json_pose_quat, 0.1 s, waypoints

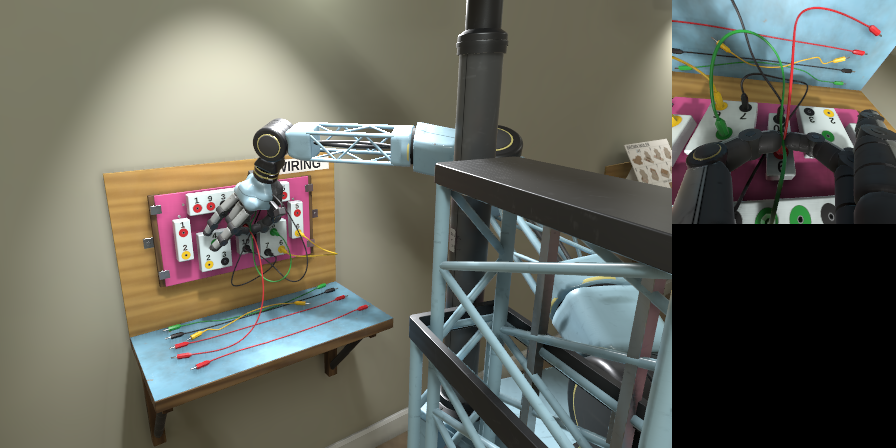R -304 835 981, -24 39 -89, -93 -36 9, 2, tips 0 -15 157, 30 104 173, 0 10 159, -30 97 175. Base. Camera -419 -307 1342, 28 91 -29, 95 -30 -1
{"arm": {"position": [-0.304, 0.835, 0.981], "rotation": [0.094, -0.798, 0.556, 0.213], "gripper": 0.002, "thumb": [0.000, -0.015, 0.157], "index": [0.030, 0.104, 0.173], "middle": [0.000, 0.010, 0.159], "ring": [-0.030, 0.097, 0.175]}, "base": [0.000, 0.000, 0.000]}

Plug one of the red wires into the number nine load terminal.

{"arm": {"position": [-0.307, 0.839, 0.978], "rotation": [0.095, -0.798, 0.556, 0.212], "gripper": 0.000, "thumb": [0.000, 0.000, 0.149], "index": [0.030, 0.107, 0.170], "middle": [0.000, -0.015, 0.143], "ring": [-0.030, 0.094, 0.177]}, "base": [0.000, 0.000, -0.002]}
